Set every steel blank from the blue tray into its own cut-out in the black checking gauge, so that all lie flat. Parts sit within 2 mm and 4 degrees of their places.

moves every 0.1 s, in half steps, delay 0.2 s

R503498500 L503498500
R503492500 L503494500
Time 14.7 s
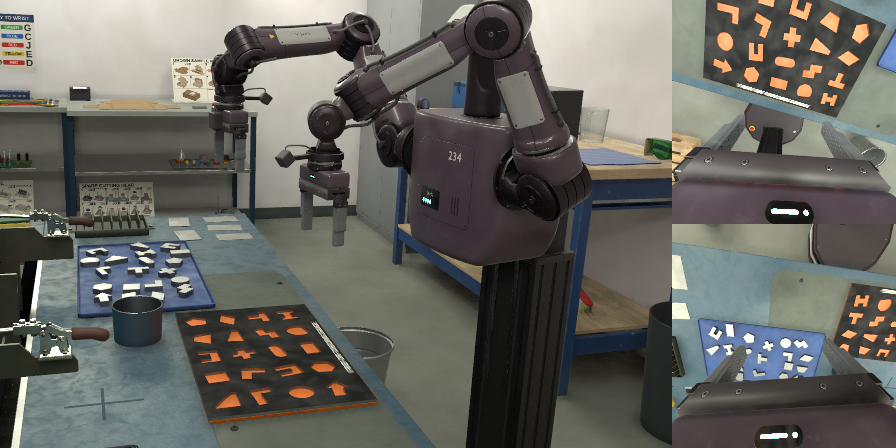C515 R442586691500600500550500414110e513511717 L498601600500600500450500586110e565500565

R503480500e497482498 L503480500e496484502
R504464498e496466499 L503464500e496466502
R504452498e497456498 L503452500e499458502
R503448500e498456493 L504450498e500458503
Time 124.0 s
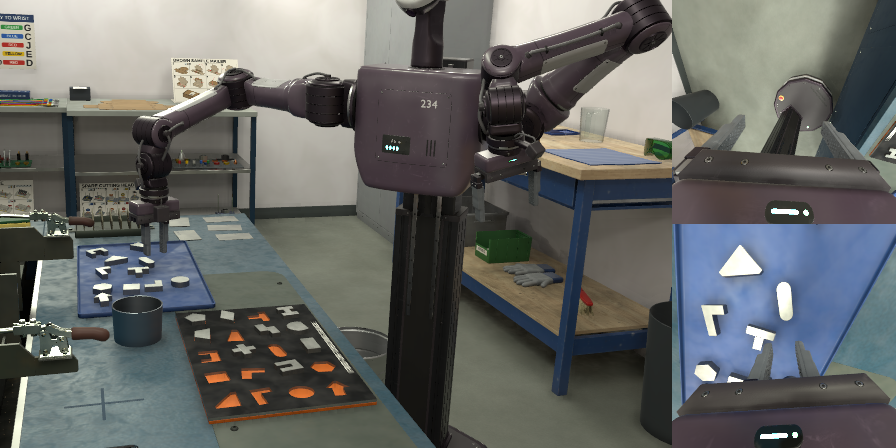C515 R395643700500600500576500565032e440547752 L587589617517596521409523466110e644497628

R487524521
R498516506
R503504502
hold
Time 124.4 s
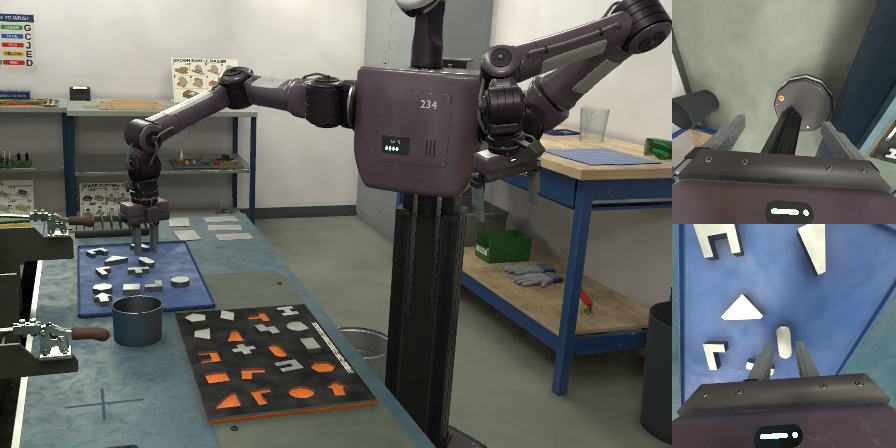C515 R388649711501600500575499567032e440547752 L587589617517596521409523466110e644497628

hold
hold
hold
R504498498
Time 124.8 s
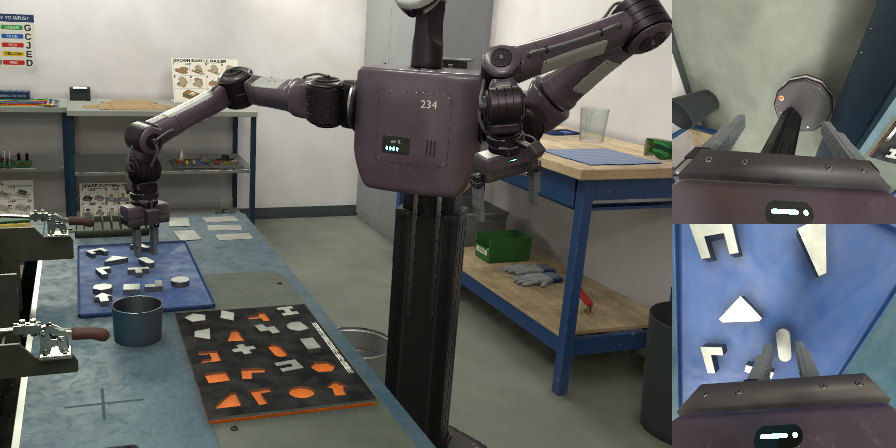C515 R388649711500600500575500566032e440547752 L587589617517596521409523466110e644497628

R505498496
hold
hold
hold
R504508501
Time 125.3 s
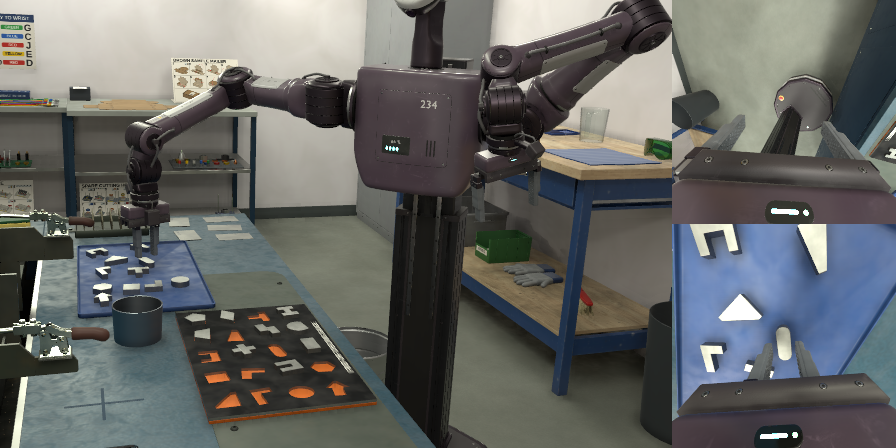C515 R388649710500600500575500566032e440547752 L587589617517596521409523466110e644497628

R504516501
R502516501
R502514501499500502468
R503508500
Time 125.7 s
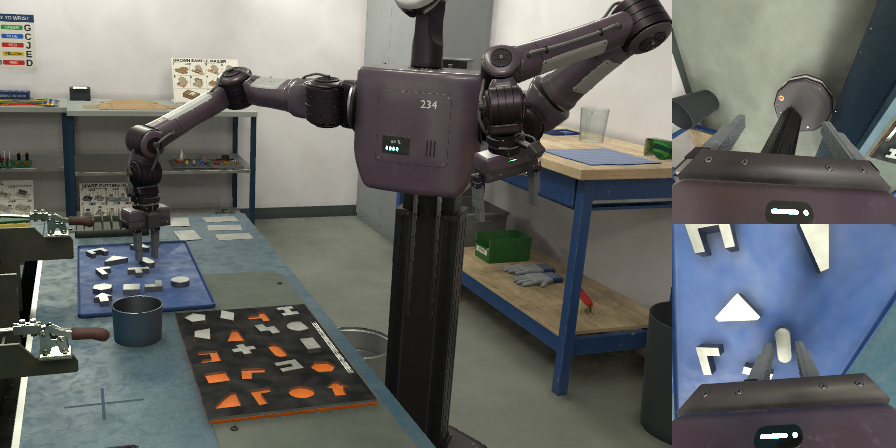C515 R388652710500600500575500566032e439547751 L587589617517596521409523466110e644497628

R504502501
hold
R502500501
hold
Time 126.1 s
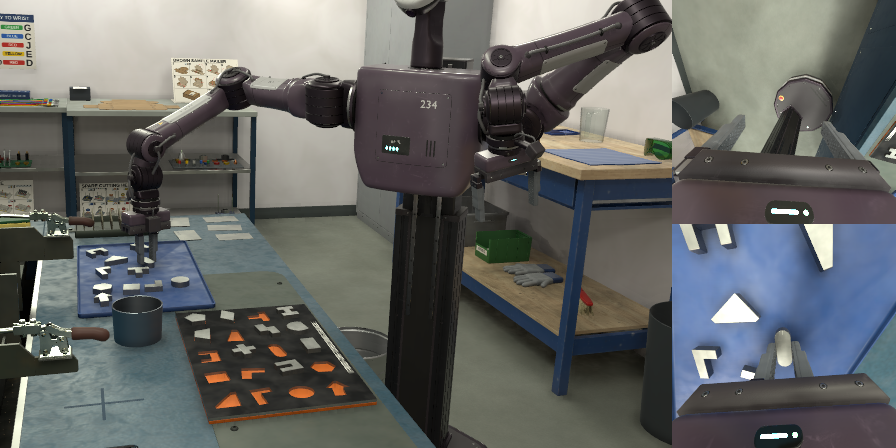C515 R389653710500600500575500566022e439547751 L588589617517596521409523466110e644497628

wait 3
R502482501
R506464495e509502511
R524456470e510502510
R543454445500504500500e503500502
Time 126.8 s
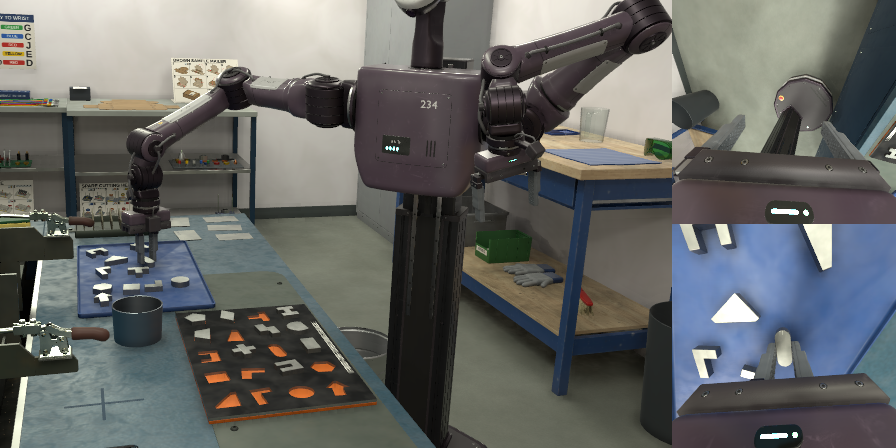C515 R389652710500600500575500566021e439547751 L587589617517596521409523466110e644497628

R557466425501506498500e491506491
R562480414500506500500
R566492410500504500500
R568496411500504500500
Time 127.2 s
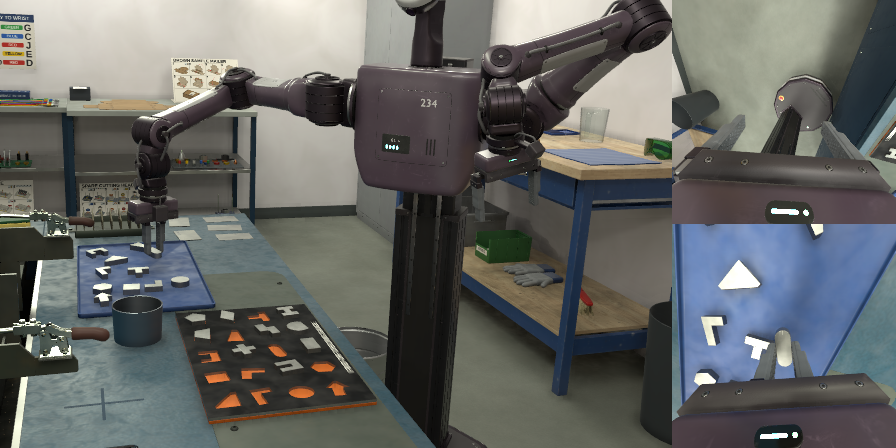C515 R399643697500600500577500564021e439548751 L588589617517596521409523466110e644497627

R568498411500506500500
R566498412500506500500
R566498412498506499500
R566496410498506499500
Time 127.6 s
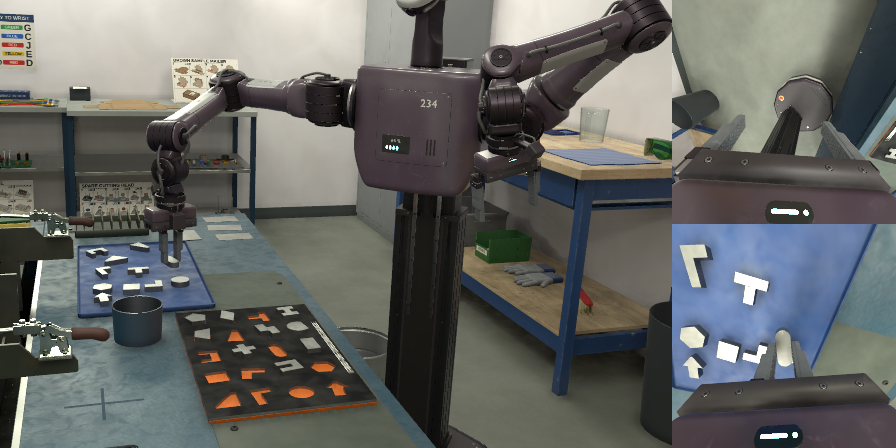C515 R413643677499600500579500561021e432548741 L587589617517596521409523466110e644496627

R565496411500506500500
R566498412500506500500
R566498412498506499500
R568496411498506499500e478502397
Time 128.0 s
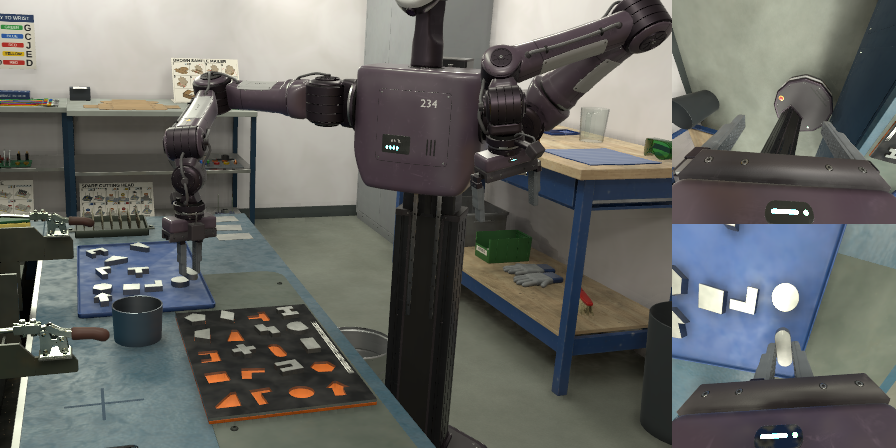C515 R428643657500600500582500557021e425549724 L587589617517596521409523466110e644496627

R568496411500504500500e486498391
R565496411500504500500e495500388
R565498411500506500500e504502389
R565498411499506502500
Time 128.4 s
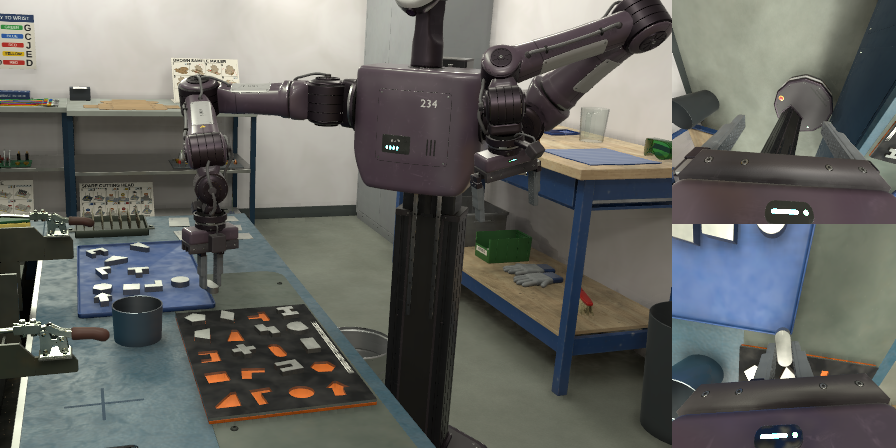C515 R442643637500600500584500554021e422550700 L587589617517596521409523466110e644497628

R566496412499506502500
R568496413498506499500e531498394
R566498412498506499500e539488395
R565498411e548492397
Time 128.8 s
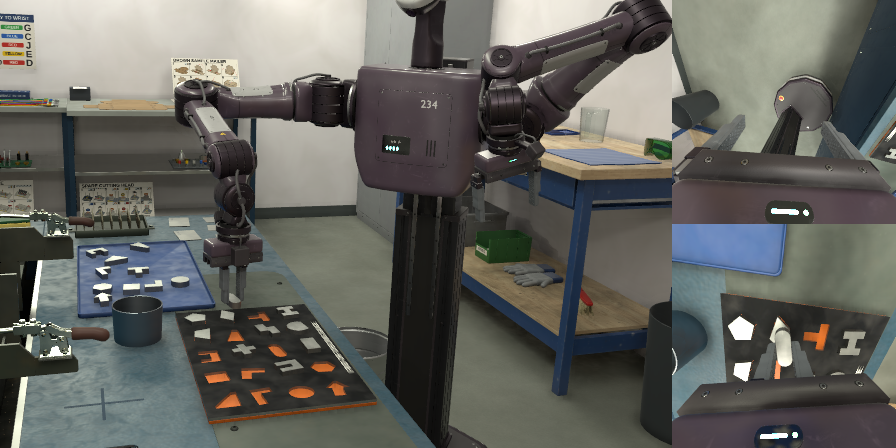C515 R455643620499600500586500550021e425550682 L588589617517596521409523466110e644497628

R565500411500504500500e559490399
R564504416500506500500e566494407
R553508427497506500500e559502426
R542514446e549510447
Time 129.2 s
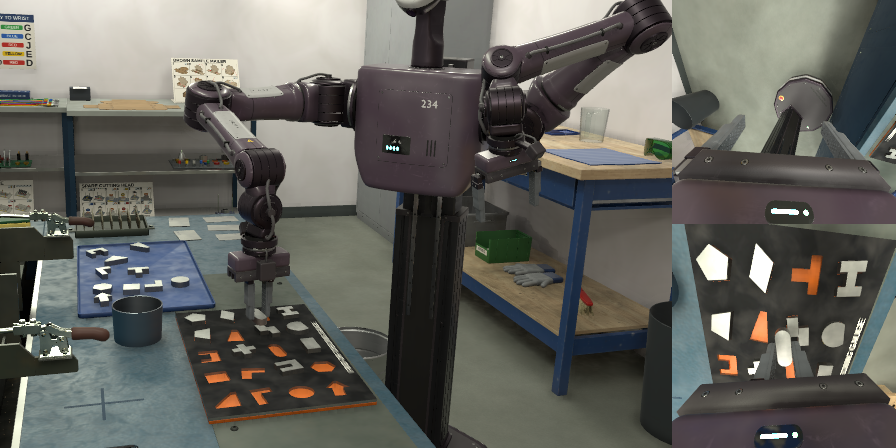C515 R472643598500600501589500546021e440548655 L588589617517596521409523466110e644497628

R522518469
R507520490
R500512500
hold
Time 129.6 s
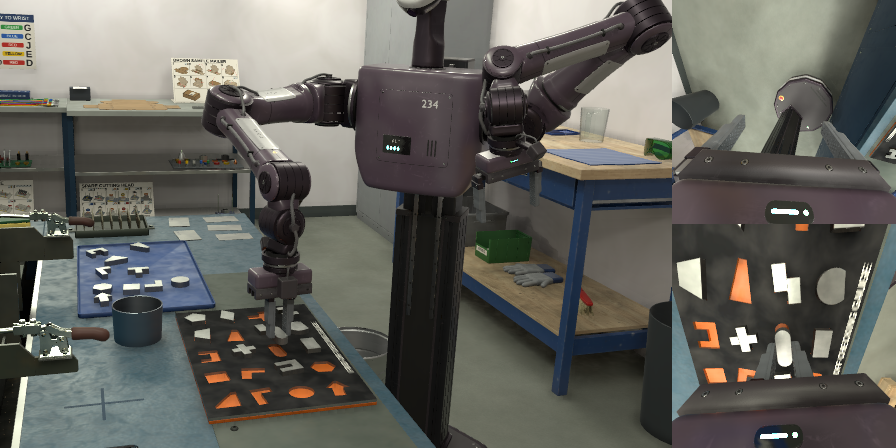C515 R479647587500600500590500545021e447550648 L588589617517596521409523466110e645497628

hold
hold
hold
hold
R498496503
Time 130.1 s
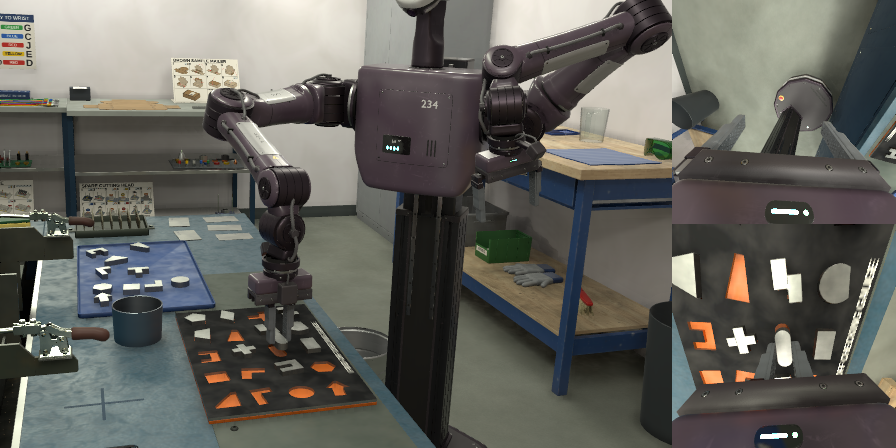C515 R479648587500600500589500545021e447551648 L588589617517596521409523466110e645497628

hold
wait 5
R500508503500502500500
R500516503
R498516503
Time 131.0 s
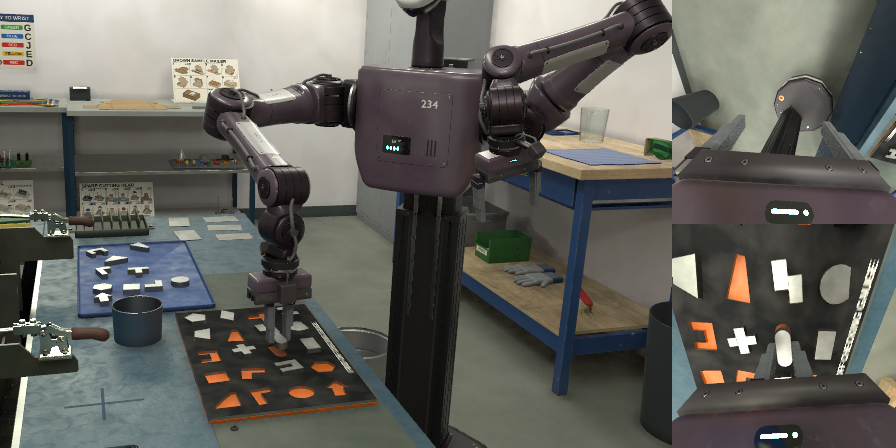C515 R479648587500600500590500544021e447551648 L588589617517596521409523466110e645497628

R498510503
R500508503
R500508503
hold
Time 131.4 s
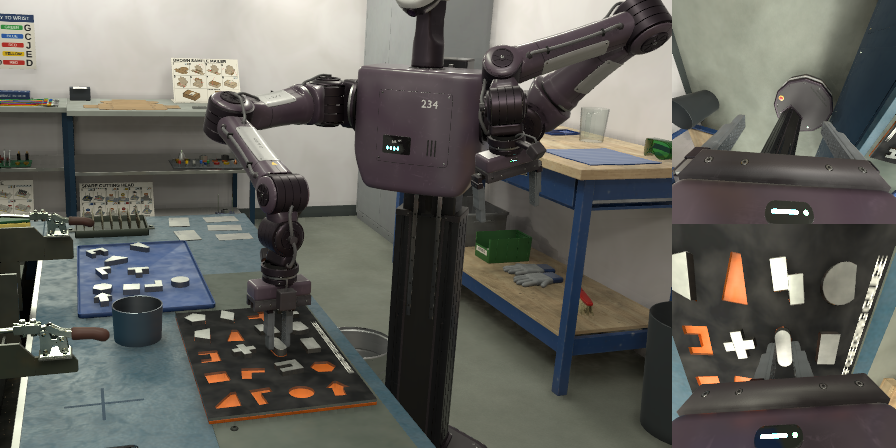C515 R479652587500600500590500544021e448553647 L588589617517596521409523466110e645497628

hold
hold
R499502502500500500510
R499502502500500500508
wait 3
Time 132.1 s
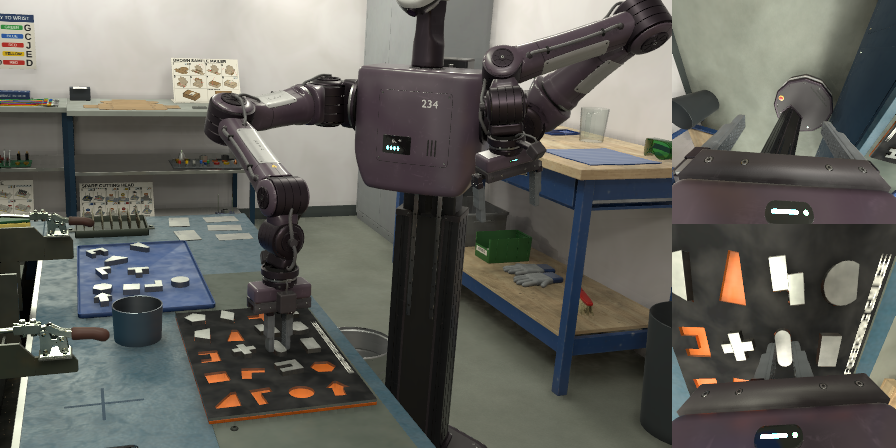C515 R479653587500600500590500544021e448553647 L588589617517596521409523466110e645497628

hold
hold
hold
R500482503
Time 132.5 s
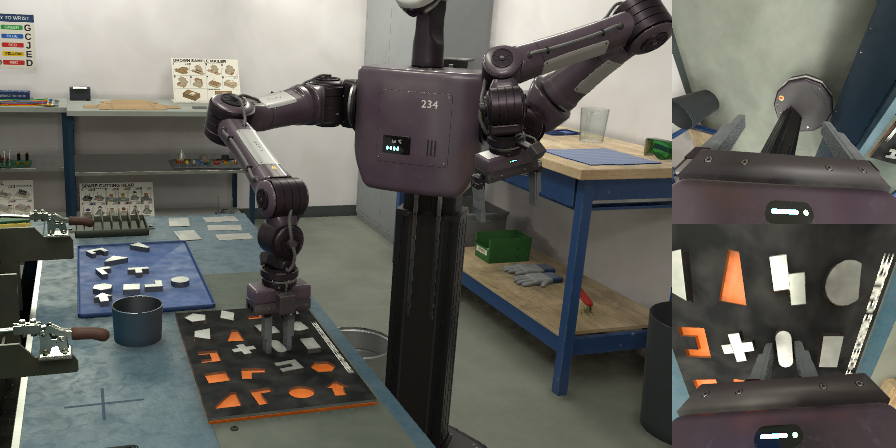C515 R479653587500600500590500544029e448553647 L588589617517596521409523466110e645497628

R497466508
R482458531500506500503
R466460557500512500506
R451470578500514500500e443478568
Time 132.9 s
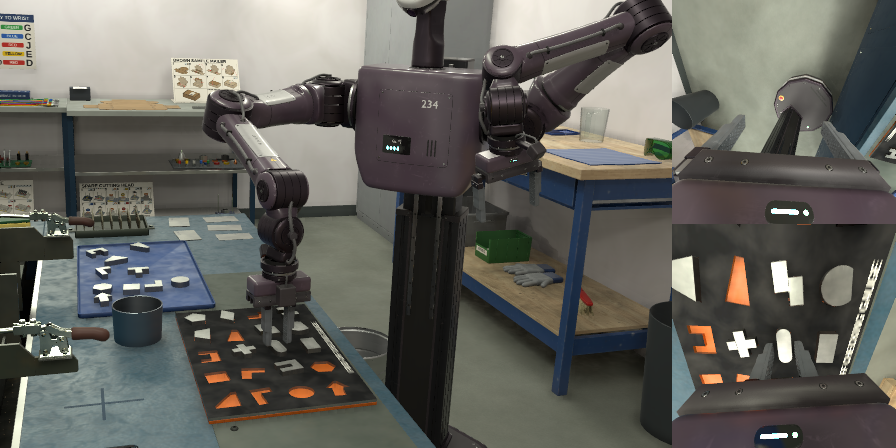C515 R478649589500600500590500543029e447552648 L588589617517596521409523466110e645497628

R444482588500516500510
R444492590501518498500
R444496590501518498503
R444498590500516500500
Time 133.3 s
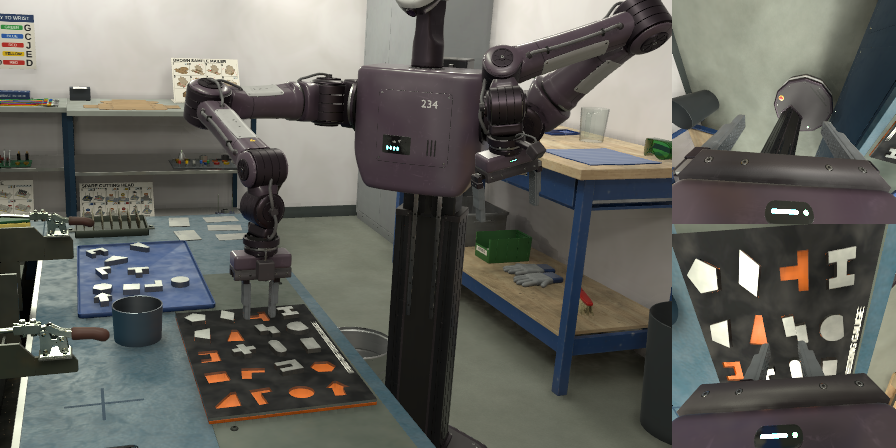C515 R467643606500600500595501532039e434547663 L588589617517596521409523466110e645497628

R444500590500516500504
R443500592502516501500
R443500592502516501503
R444498590500518500500
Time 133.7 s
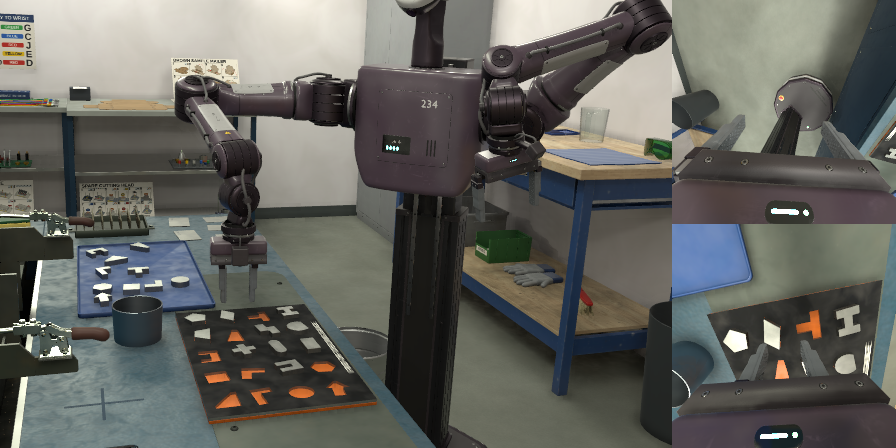C515 R452643628500600500598500518046e423548690 L588589617517596521409523466110e645497628

R444498590500518500504
R444500590500516500500
R444500590501516498503
R445498589502516501500
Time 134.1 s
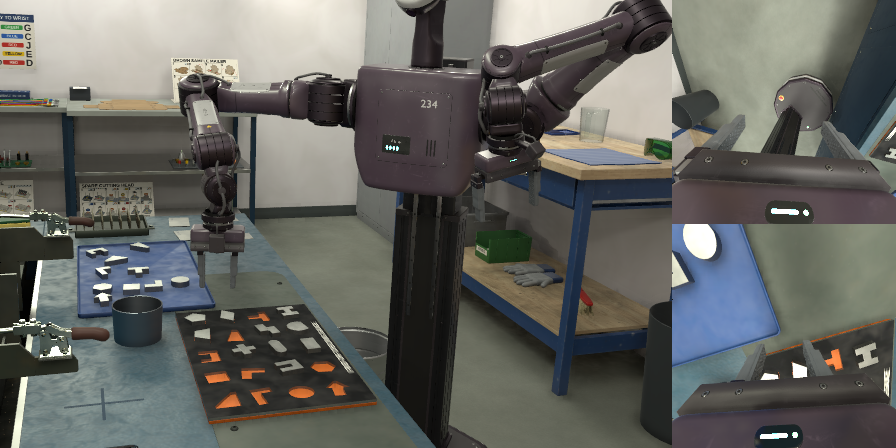C515 R441643645500600499600500507053e422549709 L588589617517596521409523466110e644497628

R445498589502518501504
R445498589500518500500e539508585
R445498589500516500503e541510579
R445500589500516500500e541504569
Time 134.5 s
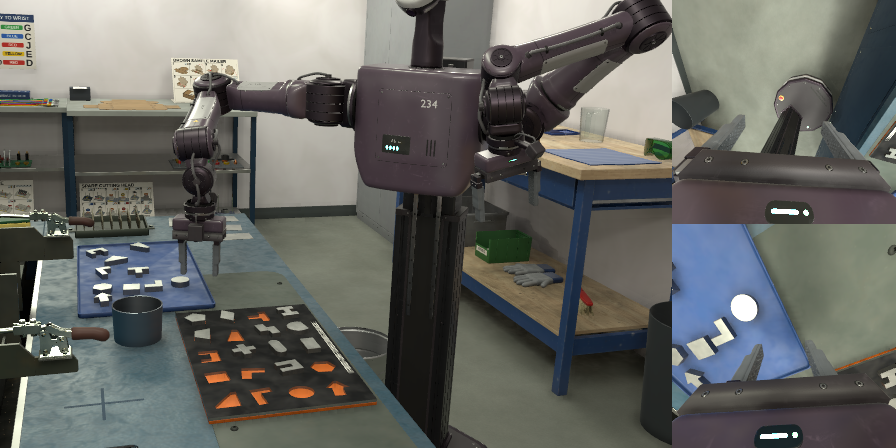C515 R426643667500600500600500492060e430550736 L587589617517596521409523466110e644497628

R446500592502518501500e538486557
R444498590502518501500e535476548 Le496498495
R445498589500516500500
R444498590499516502500
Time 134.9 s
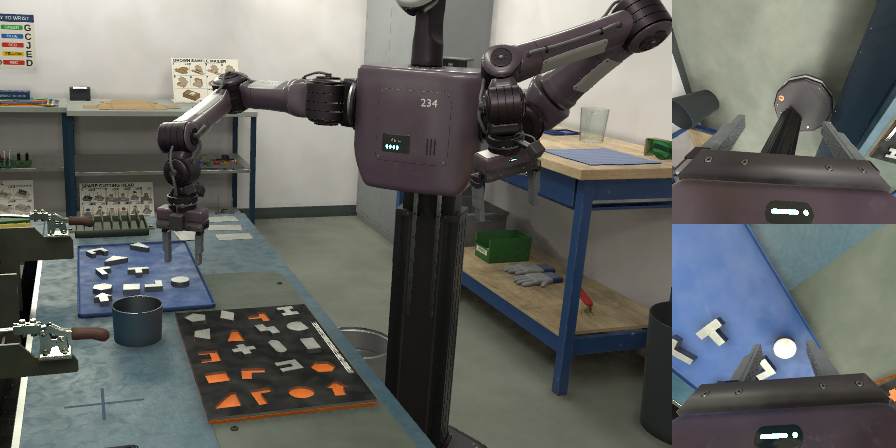C515 R413643687500600500598500479063e439548750 L587589617517596521409523466110e644496627

R444496590500518503500
R445498589502518501500
R445498589500516500500
R445498589500516500500e508478506
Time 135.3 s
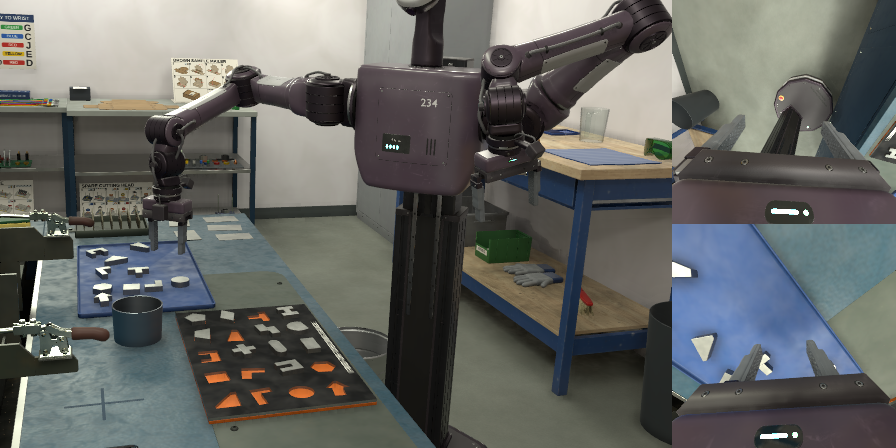C515 R402643704500600500595500468063e444546757 L587589617517596521409523466110e644496627

R445498589502516501500e503484502
R446500592502516501500
R445504589499518502500
R450510582500516500500
